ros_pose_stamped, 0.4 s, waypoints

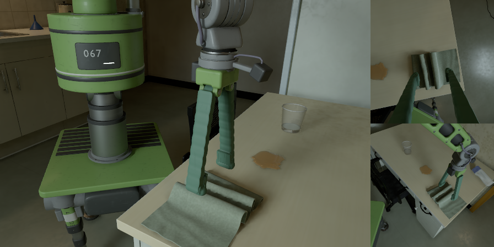R 762 228 837, 0 0 -100, 64 -76 0, 95. Camera 1231 52 1157, -89 22 -39, 24 97 1
pose: {position: {x: 0.7622, y: 0.2279, z: 0.8373}, orientation: {x: -0.939, y: -0.343, z: 0.001, w: 0.000}}
gripper: {position: 0.0949}

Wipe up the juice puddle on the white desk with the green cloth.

pose: {position: {x: 0.7644, y: 0.2318, z: 0.7683}, orientation: {x: -0.939, y: -0.343, z: -0.001, w: 0.000}}
